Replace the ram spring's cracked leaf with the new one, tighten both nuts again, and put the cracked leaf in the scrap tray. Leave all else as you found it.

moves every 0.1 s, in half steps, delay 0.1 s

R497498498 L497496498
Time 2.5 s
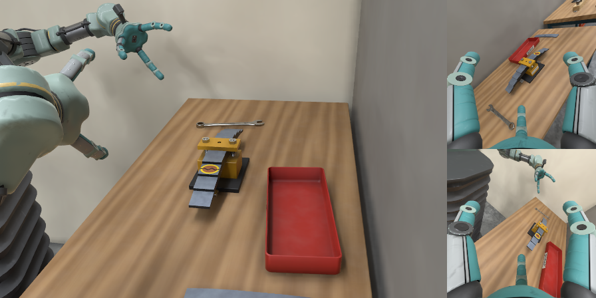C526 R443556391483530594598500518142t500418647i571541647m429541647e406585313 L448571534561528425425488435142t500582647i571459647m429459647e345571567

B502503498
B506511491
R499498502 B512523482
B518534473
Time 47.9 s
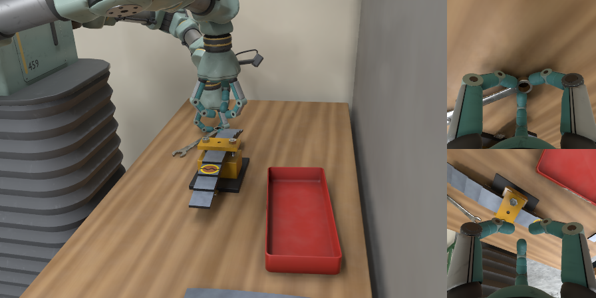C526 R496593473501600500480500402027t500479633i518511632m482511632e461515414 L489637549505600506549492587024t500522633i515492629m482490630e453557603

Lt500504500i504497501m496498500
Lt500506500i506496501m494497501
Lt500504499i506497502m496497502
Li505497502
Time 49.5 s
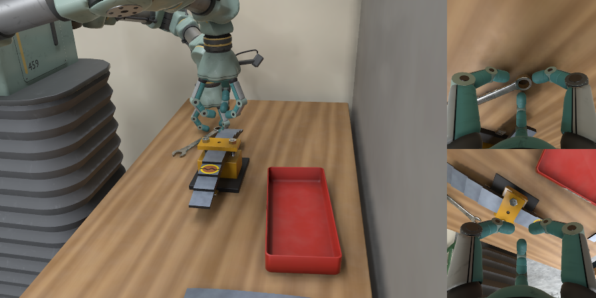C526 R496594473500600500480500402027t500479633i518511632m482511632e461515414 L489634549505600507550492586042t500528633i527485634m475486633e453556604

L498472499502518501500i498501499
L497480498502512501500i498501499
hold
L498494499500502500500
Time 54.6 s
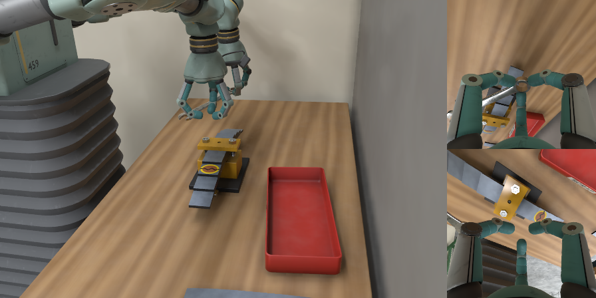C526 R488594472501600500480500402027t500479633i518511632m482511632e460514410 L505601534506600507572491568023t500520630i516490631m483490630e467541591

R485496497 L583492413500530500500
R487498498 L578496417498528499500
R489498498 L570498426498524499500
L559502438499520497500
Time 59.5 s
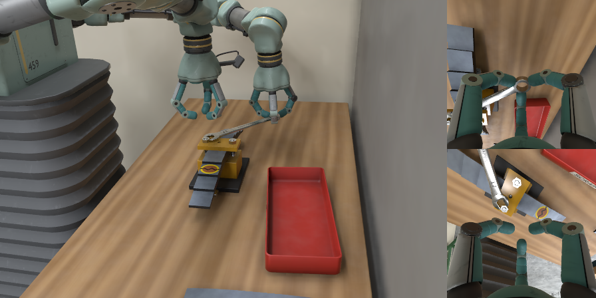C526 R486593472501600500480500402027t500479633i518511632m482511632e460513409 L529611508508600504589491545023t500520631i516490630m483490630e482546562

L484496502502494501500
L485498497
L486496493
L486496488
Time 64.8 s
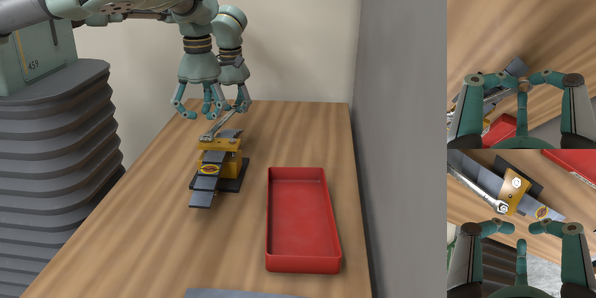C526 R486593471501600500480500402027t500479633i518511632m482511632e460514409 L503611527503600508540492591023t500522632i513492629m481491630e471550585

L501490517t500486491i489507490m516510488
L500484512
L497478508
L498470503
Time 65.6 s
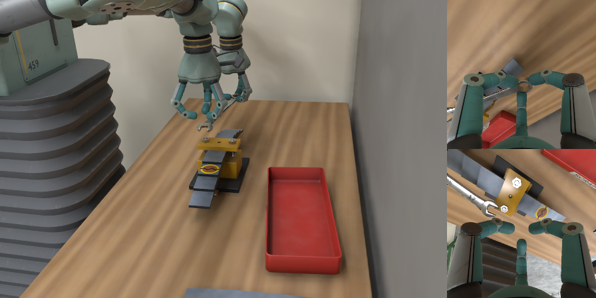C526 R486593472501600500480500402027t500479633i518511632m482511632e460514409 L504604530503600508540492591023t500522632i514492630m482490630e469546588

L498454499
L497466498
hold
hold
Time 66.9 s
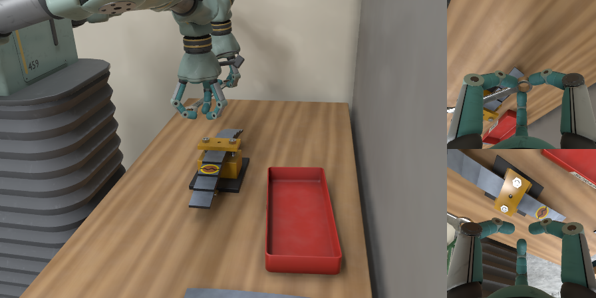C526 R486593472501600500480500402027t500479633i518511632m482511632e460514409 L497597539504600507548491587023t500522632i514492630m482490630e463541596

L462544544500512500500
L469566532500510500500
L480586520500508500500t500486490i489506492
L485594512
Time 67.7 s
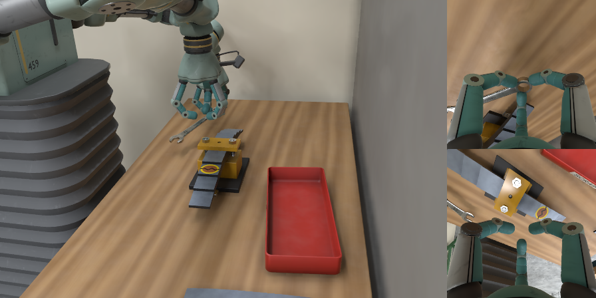C526 R486593472501600500480500402027t500479633i518511632m482511632e460514409 L489623549505600507555491583023t500522632i514492630m482490630e453551605

L497548498
L497536498
L498524499i490506492m515513487
L497514498
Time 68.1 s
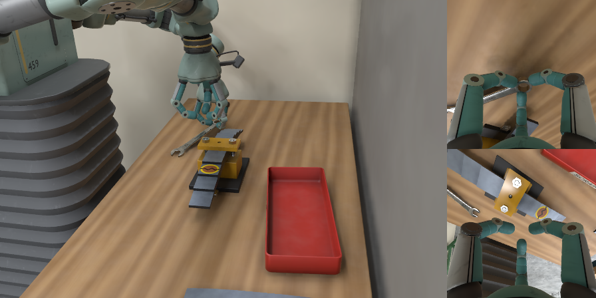C526 R486593472501600500480500402027t500479633i518511632m482511632e460514409 L489632549505600507555491583023t500522632i514492630m482490630e452556604

L498506499
Li491505494m515513488
hold
hold
hold
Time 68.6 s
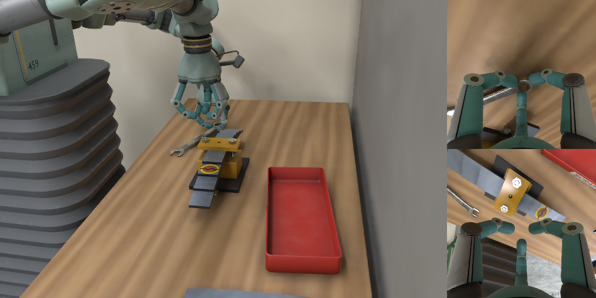C526 R486593472501600500480500402027t500479633i518511632m482511632e460514409 L489634549505600507555491583023t500522632i514492629m482490630e452557604

hold
L497500498501502498500
L497502498
L497506498i492504495
L497506498
L498506499
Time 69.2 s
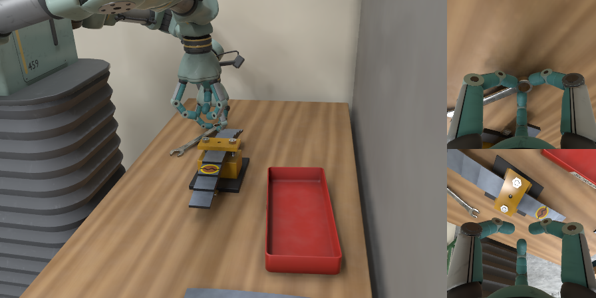C526 R486593472501600500480500402027t500479633i518511632m482511632e460514409 L489634549506600507556491582023t500522632i514492629m482490630e452558604

L498506499
L498506499
L498506499
L498506499
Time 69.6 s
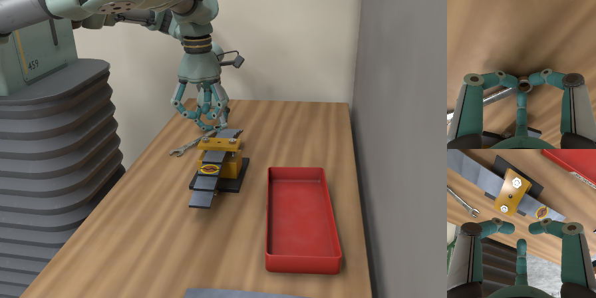C526 R486593472501600500480500402027t500479633i518511632m482511632e460514409 L489636549506600507556491582023t500522632i514492629m482491630e452559603

L498506499
L498496499
Lt500485489m513512490
hold
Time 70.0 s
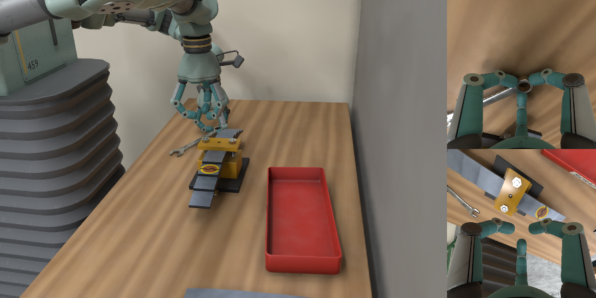C526 R485593472501600500480500402027t500479633i518511632m482511632e460514409 L489637549506600507556491582023t500522632i514492629m482491630e452559603

Li492503496m514513489
hold
hold
L496498499t500487492i494503497m513510491
Lt500494497i497501499m506505497
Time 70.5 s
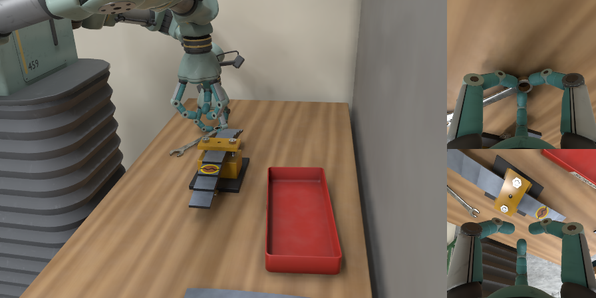C526 R486593472501600500480500402027t500479633i518511632m482511632e460514409 L489637549506600507556491582023t500522632i514492629m482491630e452559603

Lt500501500i501500500m500500501
Lt500502500i502499500m498499500
Lt500503499i503498500m497498500
Lt500504499i504498500m496498500
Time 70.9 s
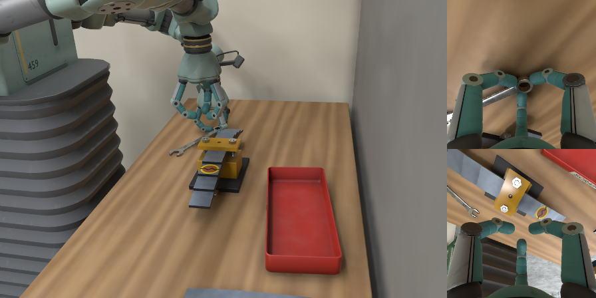C526 R486593472501600500480500402027t500479633i518511632m482511632e460514409 L489637549506600507556491582026t500524633i515492630m481490630e452559603

Lt500505499i506496501m494496501
Lt500503500i506496502m496497501
Lm498498502
Lt500500501i503498502
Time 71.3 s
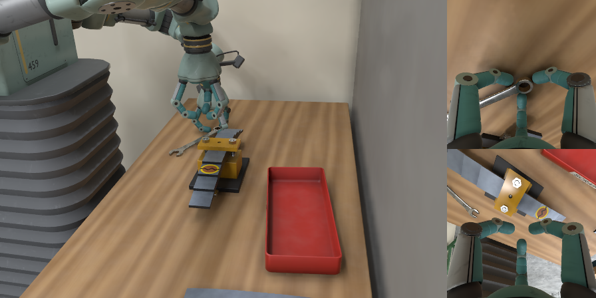C526 R486593472501600500480500402027t500479633i518511632m482511632e460514409 L489637549506600507556491582037t500528632i521488631m476487631e452559603

Li503498502m499499502
Li503498502m499499502
Li503498502
Li503498502m498498502
Li503498502
hold
Li504498502
Lm497498502
R497496498 L497498498i504498502
R497482498 L497482498
R498462499500504500500 L497460498i503498502m497498502
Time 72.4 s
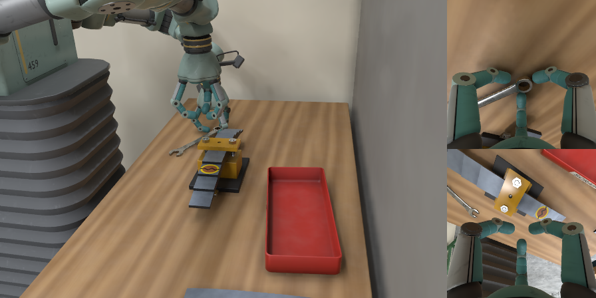C526 R486593472501600500480500402027t500479633i518511632m482511632e460514409 L489636549506600507556491582040t500528633i524486632m476486633e452559603

R498460503500526500500 L498428499i501499501m499499500
R497474508500558500500 L498402499i498501499m501501499
R494498513500590500500 L502394501501508498500
R496516517501612498500 L508402505503518495500
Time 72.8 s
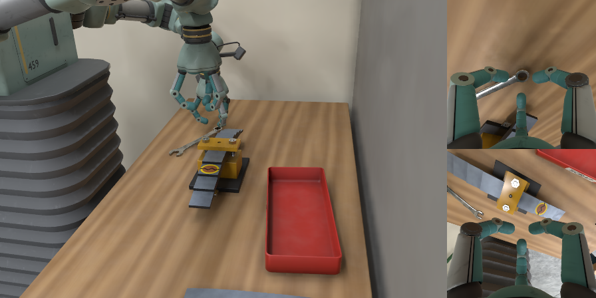C526 R486588472500600500466500406027t500479633i518511632m482511632e459511409 L489626549506600507556491582043t500528633i527485634m474485634e452554605

R496526517501624498500 L519428508505536492500
R498530518500628500500 L527456510509552487500
R496528517502628501500 L533476515514566483500
R495528518500628500500 L537486517516572479500
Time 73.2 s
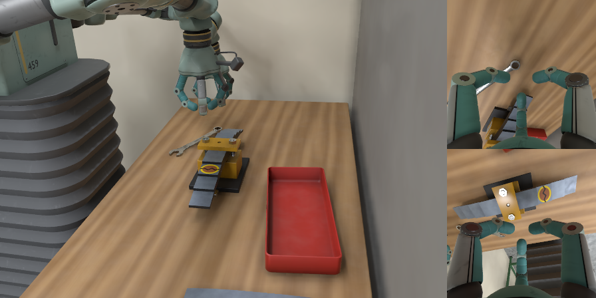C526 R486592475501600500413500451027t500479633i518511632m482511632e460515412 L492613550512599508570486570041t500528633i525486633m475486633e451548606

R495528518501628498500 L538480518520576480500
R497528519501628498500 L540470516523574479500
R497530519500628500500 L540456516528574480500
R496530517500628500500 L540446516529572481500
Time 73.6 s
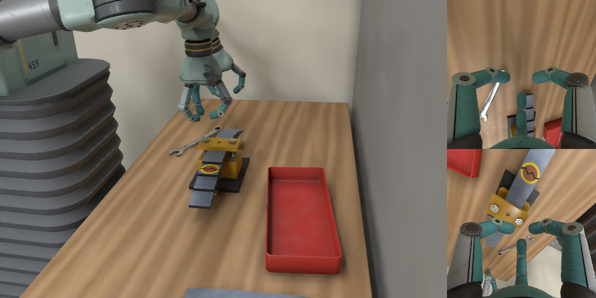C526 R485598479500600500404500527027t500479633i518511632m482511632e462521414 L500609554528595510590470531041t500528633i525486633m475486633e449545608

R496526517500616500500 L540440516532572480500
R497522512501602498500 L540438519534570481500
R496514509500574500500 L538438518538570482500e489472510
R497510505500550500500 L540438516541568481500
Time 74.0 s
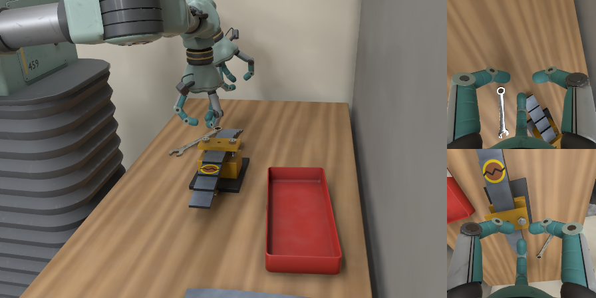C526 R485603482500600500446500584027t500479633i518511632m482511632e464528417 L508600557544589512589458483041t500528633i525486633m475486633e447541610

R498504503500526500500 L536442514540560483500
L530452512536550485500
L522462510528536490500
R497496498 L513474506519524493500
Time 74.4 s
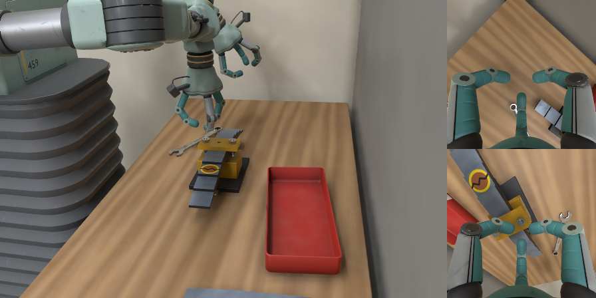C526 R485605483500600499466500594027t500479633i518511632m482511632e464531418 L515590560557581513571459442041t500528633i525486633m475486633e445537612

L505484503509512497500
L500492500504506498500
hold
hold
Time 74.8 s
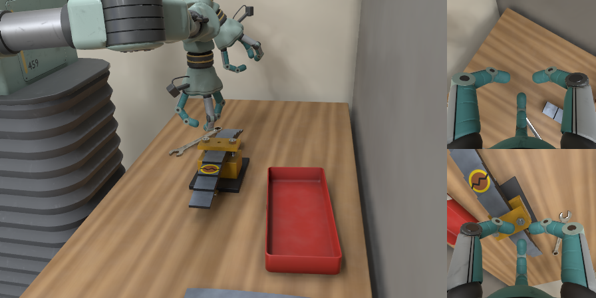C526 R485604483500600499466500594027t500479633i518511632m482511632e464531418 L518587561561578513562463431041t500528633i525486633m475486633e444536612

R498510499501502498500
R499524497501504498500
R498538496
R498540496501504498500
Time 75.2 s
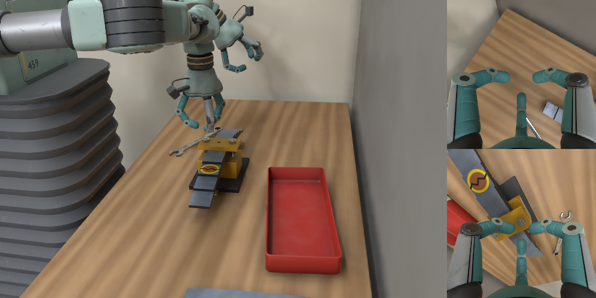C526 R485606483500600500467500595027t500479633i518511632m482511632e464532418 L517587561561578513562463431041t500528633i525486633m475486633e444536612

R498532496
R499518497
R498506499
hold
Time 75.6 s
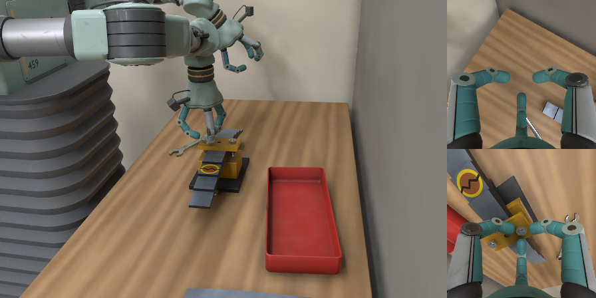C526 R485612483500600500469500595027t500479633i518511632m482511632e464536417 L518587561561578513562463431041t500528633i525486633m475486633e444536612

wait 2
R497498498
R497500498
R497504498
R498506499
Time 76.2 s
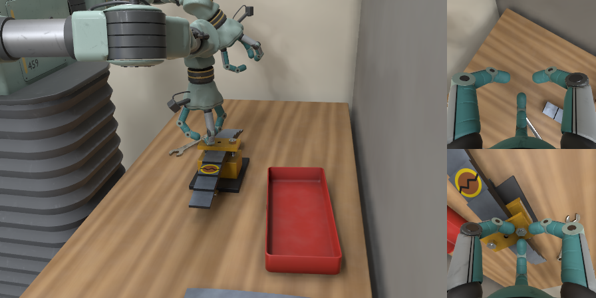C526 R485613483501600500469500595027t500479633i518511632m482511632e464537417 L517587561561578513562463431041t500528633i525486633m475486633e444536612

R498506499
R498506499
hold
R497498498t500499500
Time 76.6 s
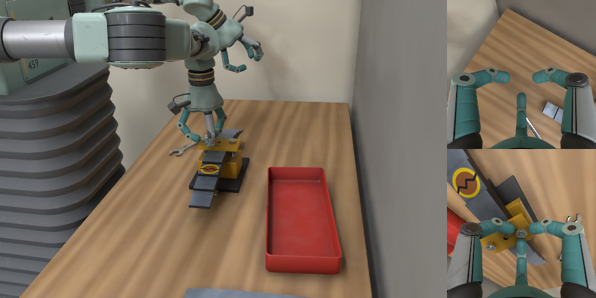C526 R486614483501600500469500595026t500479632i518511632m482511632e464538418 L517587561561578513562463431041t500528633i525486633m475486633e444536612

R497496498
hold
hold
hold
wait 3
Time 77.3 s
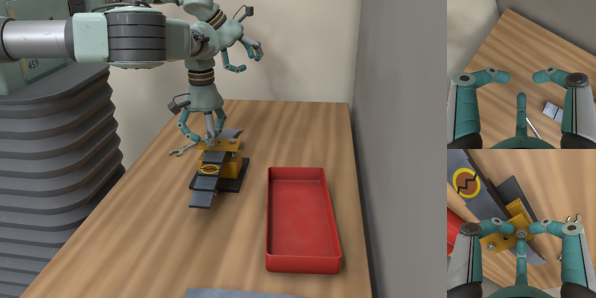C526 R485614483501600500469500595027t500478632i518511632m482511632e464538418 L517587561561578513562463431041t500528633i525486633m475486633e444536612

hold
Rt500505500i496497500m504497500
hold
Ri496497500m504497500
Rt500504500i500500499m504498500
Rm504498500
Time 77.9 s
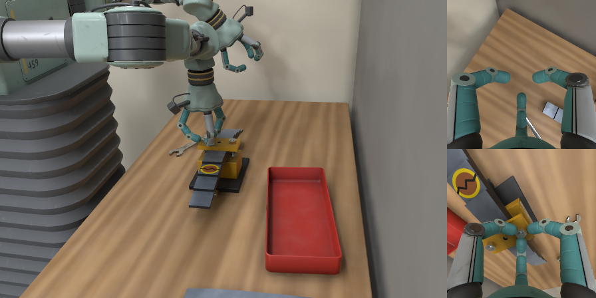C526 R485614483501600500469500595019t500483632i517510634m485508633e464537418 L517587561561578513562463431041t500528633i525486633m475486633e444536612

Rt500499499i497499498m501500499
Rt500501498i493496496m503498497
Rt500503497i489494494m506496495
R498496499500476500500t500505497i489494494m507495495
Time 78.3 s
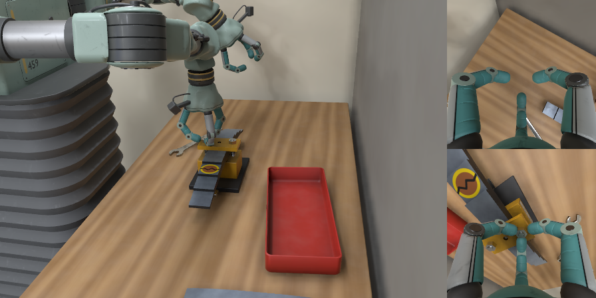C526 R485614483501600500469500595017t500484632i517510633m487507632e464538418 L518587561561578513562463431041t500528633i525486633m475486633e444536612

R498496499500432500500m506497496
R499496497500394500500t500505497m507497495
R499496497500374500500i489492492m509497494
R501496498500368500500t500507496i489489491m510496494
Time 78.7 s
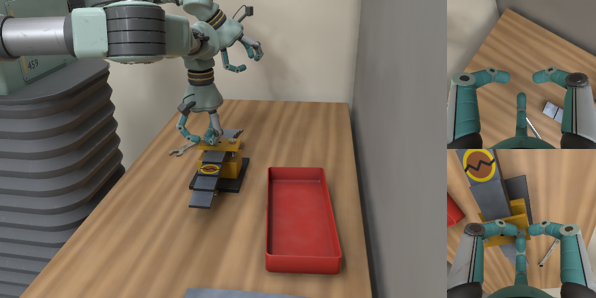C526 R485614483500600500433500574016t500484631i514513633m488506631e464536418 L517587561561578513562463431041t500528633i525486633m475486633e444536612

R502496497500366500500i490486491m509497495
R499498497500368500500t500507496i491493494m509495494
R499498497501368498500
R499498497501368498500
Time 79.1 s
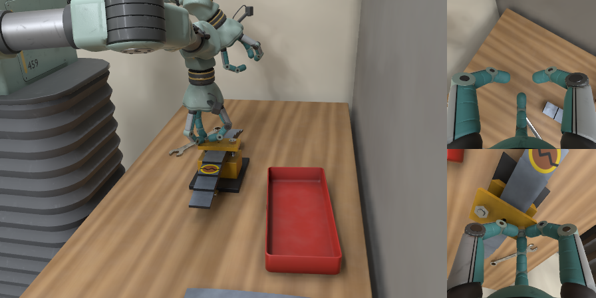C526 R485614483499600500400499503012t500485631i512509631m489507631e464532420 L517587561561578513562463431041t500528633i525486633m475486633e444536612

R499498497500366500500
R501498498500366500500
R501498498500366500500
R500498500501368498500
